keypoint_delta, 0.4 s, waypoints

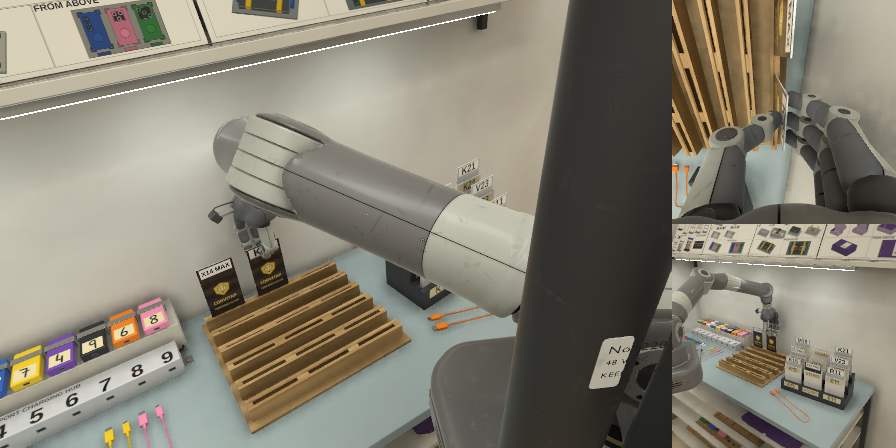R -238 565 832, -7 99 12, -51 -14 85, 0, tips 0 -14 176, 30 9 178, 0 9 178, -30 9 178. Camera 735, -6 53 85, 99 11 0

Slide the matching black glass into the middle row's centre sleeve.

R505456495498500503498500503t500522489i500490495m500489495r500490496
